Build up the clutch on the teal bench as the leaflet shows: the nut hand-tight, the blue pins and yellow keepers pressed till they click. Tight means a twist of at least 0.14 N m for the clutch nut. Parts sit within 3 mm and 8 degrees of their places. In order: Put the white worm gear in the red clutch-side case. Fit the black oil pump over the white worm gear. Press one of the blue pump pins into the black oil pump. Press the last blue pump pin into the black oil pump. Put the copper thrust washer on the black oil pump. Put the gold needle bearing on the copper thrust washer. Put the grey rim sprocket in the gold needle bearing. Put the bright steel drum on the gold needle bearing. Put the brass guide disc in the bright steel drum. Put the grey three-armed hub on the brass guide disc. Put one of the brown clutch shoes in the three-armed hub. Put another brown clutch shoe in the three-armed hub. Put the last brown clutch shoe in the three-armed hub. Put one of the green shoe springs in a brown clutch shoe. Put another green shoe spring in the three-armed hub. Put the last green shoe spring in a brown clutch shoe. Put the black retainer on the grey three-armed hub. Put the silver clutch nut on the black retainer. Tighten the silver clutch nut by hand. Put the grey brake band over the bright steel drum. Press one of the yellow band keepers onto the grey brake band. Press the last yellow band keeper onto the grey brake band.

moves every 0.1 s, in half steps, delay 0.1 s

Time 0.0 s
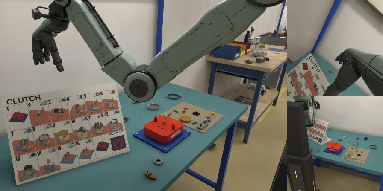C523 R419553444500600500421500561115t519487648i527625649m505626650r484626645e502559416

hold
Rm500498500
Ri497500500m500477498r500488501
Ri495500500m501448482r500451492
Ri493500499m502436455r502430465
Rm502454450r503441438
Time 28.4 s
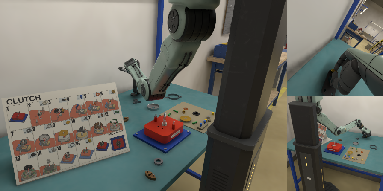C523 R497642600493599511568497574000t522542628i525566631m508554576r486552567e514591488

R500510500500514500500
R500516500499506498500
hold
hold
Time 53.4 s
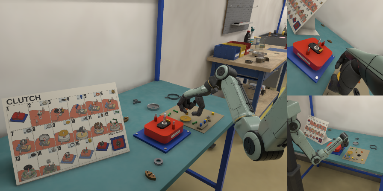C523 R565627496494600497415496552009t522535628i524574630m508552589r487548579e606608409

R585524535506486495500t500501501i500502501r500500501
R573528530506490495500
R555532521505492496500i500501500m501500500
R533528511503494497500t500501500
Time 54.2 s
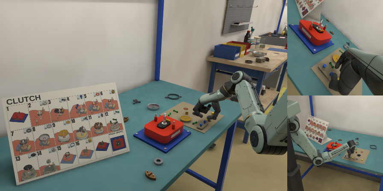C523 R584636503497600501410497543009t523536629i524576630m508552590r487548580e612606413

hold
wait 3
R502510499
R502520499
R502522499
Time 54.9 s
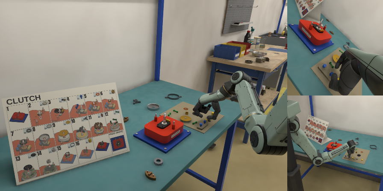C523 R584638503497600501410497543009t522536629i524576630m508552590r487548580e611606412

R500518500
R500510500
hold
hold
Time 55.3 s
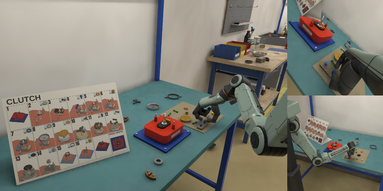C523 R584641503497600501410497543009t522536629i524576630m508552590r487548580e612607411

Rt500503500i500497500
Rt500504500i500495500
hold
Rt500502500i501495500
Ri501495500
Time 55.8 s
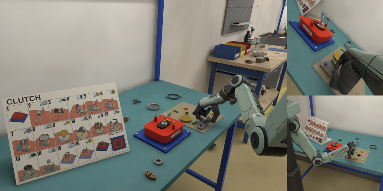C523 R584641503497600501410497543003t523540629i524572631m508552589r487548580e612607411

Rt500502500i501495500
Rt499504500i500495500
Rt500501499i500499499
Rt500503498i500498498m500500498r500500498
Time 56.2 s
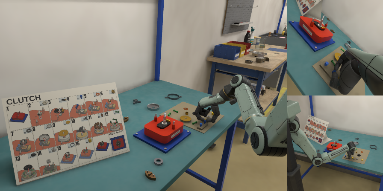C523 R584641503497600501410497543000t522541630i524567631m508552589r487548580e612607411

Rm500500496r500500496
Rt501504498i501496498
Rm500500496r500500496
Rt501505498i501495498m500500496r500500497
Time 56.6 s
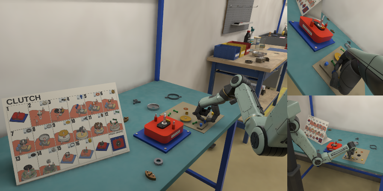C523 R584641503497600501410497543000t522542629i525567630m508552586r487548576e612607411

Rt501506498i501494498m500500496r500500497
Rm500500496r500501497
R499496498
R499488498t501506497m500500496r500501497
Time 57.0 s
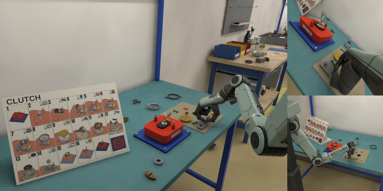C523 R584641503497600501410497543000t522541629i525567631m508553581r486549572e611607411

R500476500
R500468500m500501497r500501497
R490456495500498500500
R472438489
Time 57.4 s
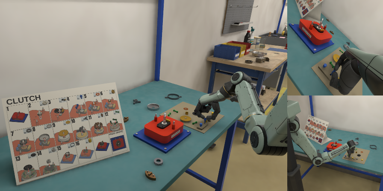C523 R584635503497600501410497543000t523541629i525567631m508553577r486550569e611606413

R449434478500496500500i501494497m500501499r500501499
R426440466499492498500
R414448461499490498500
R410454459498492501500
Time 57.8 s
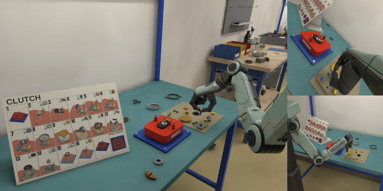C523 R571621497498600502408498539000t523541629i525567631m508554576r486551568e606606414

R410454459498492501500
R410454459498490501500
R410454459498490501500
R410454459498492501500
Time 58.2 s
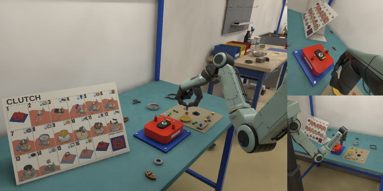C523 R551611488498600501405498533000t523541629i525567631m508554576r486551568e598604415

R410456459500492503500
R412462459500490503500
R421482463498492501500
R436512471498494501500
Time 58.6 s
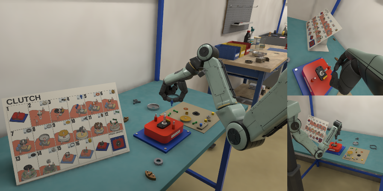C523 R531602478498600501404497526000t523541629i525567631m508554576r486551568e588602416

R453546479
R470576486501496502500
R485582492
R495566497
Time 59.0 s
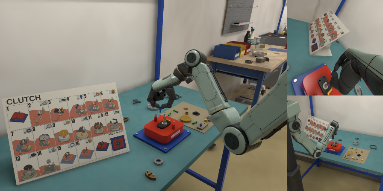C523 R521614474498600501403498523000t523541629i525567631m508554576r486551568e589606408

R500546500
R503528500
R503514500
hold
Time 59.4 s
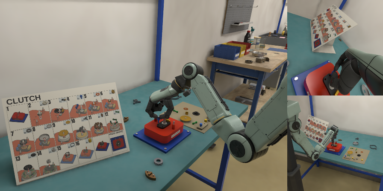C523 R521623474497600501403497523000t523541629i525567631m508554576r486551568e590607405

hold
R500500500
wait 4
R500500500497500500500
R498502501496500501500
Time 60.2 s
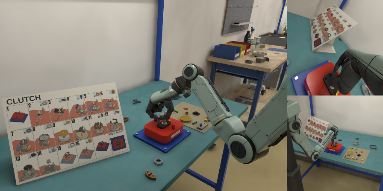C523 R521623474497600500403497523000t523541629i525567631m508554576r486551568e590607405

R498510501497500503500
R500518500
R502518499
R500514500
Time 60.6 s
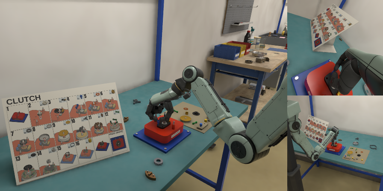C523 R521626474496600499403496523000t523541629i525567631m508554576r486551568e591607405

hold
hold
hold
R500514497t501508496i501492495
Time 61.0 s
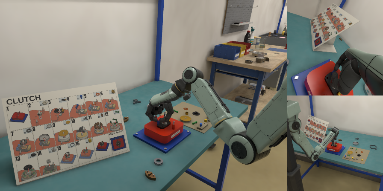C523 R521626474496600499403496523000t523541629i525567631m508554576r486551568e591608405

R500522497t501509496
R500524500
R502526499
R500524497
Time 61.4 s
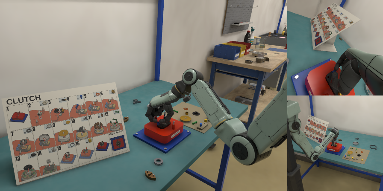C523 R521629474496600499403496523000t523541628i525567630m508554576r486551568e592608404

hold
R499508498
R499502498
R499498498
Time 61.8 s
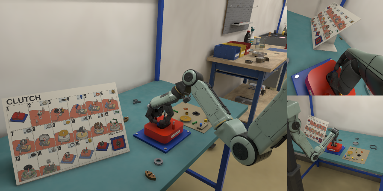C523 R521629474496600499403496523000t523541628i525567630m508554576r486551568e592608404

R499492498
hold
hold
hold
Rt501505498i501496498
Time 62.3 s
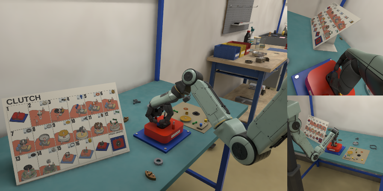C523 R521628474496600499403496523000t522541629i525567631m508554576r486551568e592608404

Rt500500499i500500499
Rt500499500i500501500
Rt500499500
Rt500498500i500502500
Rt500497500i499505500m500499505r500499504
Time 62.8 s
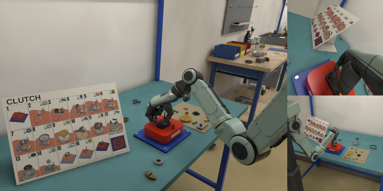C523 R521628474496600499403496523002t522540629i525568630m508554576r486551568e591608404

Rt500496500i499507500m500499507r500499506
R502500499t500498500m500500507r500499506
Rt500500499m500500507r500499506
Rt500501500m499499506r500499506
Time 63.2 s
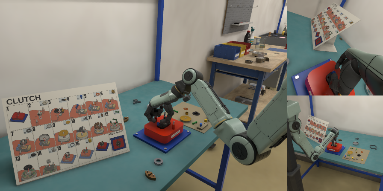C523 R521628474496600499403496523008t522537629i524575631m508553584r487550575e592608404

Rm499499505r500499505
hold
Rm500500502
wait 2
R500486500
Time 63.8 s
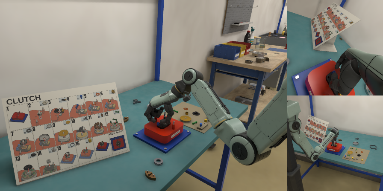C523 R521628474496600499403496523006t522538629i524575631m508552589r487549580e592608404

R500470500
R500448500
R503430503t500498500i500501500
R515430508500502500500
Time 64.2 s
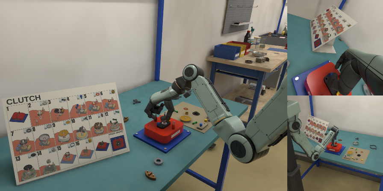C523 R521619474496600499403496523007t522538629i524575631m508552590r487549580e589606408

R533442511502504499500
R557462520503506497500
R574486528503508497500
R581514530505508496500
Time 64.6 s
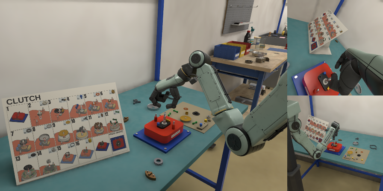C523 R531608478497600501404496527009t522536629i524576631m508552590r487549580e592605412

R583536529506508498500
R581546530506510498500
R581546530505510496500
R581546530505508496500
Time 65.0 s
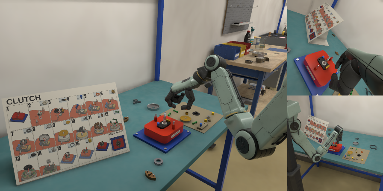C523 R549616485498600506406496533009t522536629i524576631m508552590r487549580e600608407

R581548530507508496500
R580548529507510496500
R577548526505510496500
R565546523505508496500
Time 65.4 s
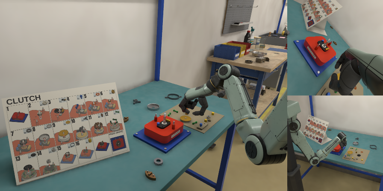C523 R567627492500600509408497540009t522536629i524576631m508552590r487549580e606610403

R547546518
R528536511503502497500
R512522505503502497500
R506512500
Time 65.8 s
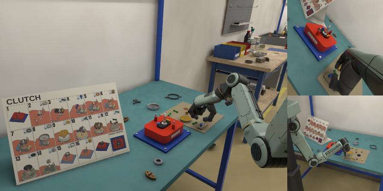C523 R577636495502599511409497542009t522536629i524576631m508552590r487549580e608611400

hold
hold
hold
hold
hold
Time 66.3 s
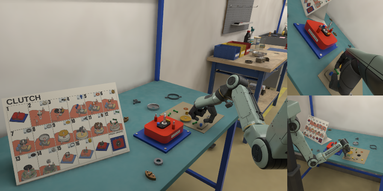C523 R577637495503599512410497543009t522536629i524576631m508552590r487549580e608611400

hold
R500508500
R501518502
R501520502
R500516500501502502500
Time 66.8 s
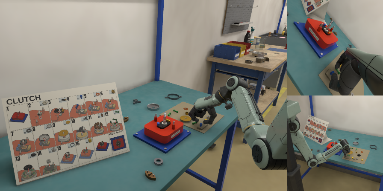C523 R577639496503599512410497543009t522536629i524576631m508552590r487549580e608611400

hold
R500502497500500500500
R500500500
Rt500504500i500496500
Rt500505500i500495500
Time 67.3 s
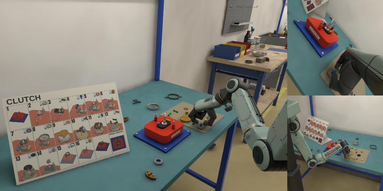C523 R577641496502599512410497543009t522536629i524576631m508552590r487549580e609611399

Ri501495500
Rt500503500i501495500
Ri501495500
Rt500502500i500495500
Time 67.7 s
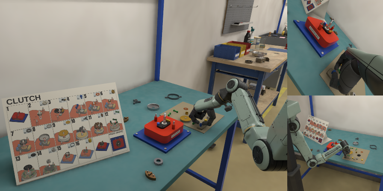C523 R577641496502599512410497543001t522541629i525571631m508552590r487549580e609611399

Rt500499500i500499500
Rt500501498i500498498m500500499r500500499
Rt501503498i501497498m500500497r500500497
Rm500500496r500500496
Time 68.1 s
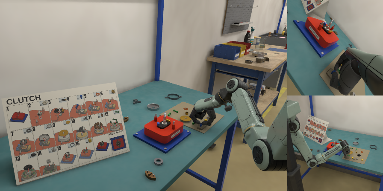C523 R577641496502599512410497543000t522541628i525567630m508552589r487549579e609611399

Rt501504499i501496499m500500496
Rt500505498i500495498m500500496r500500497
Rt500506498m500500496r500500497
Rt501507497i501494497m500500496r500500497
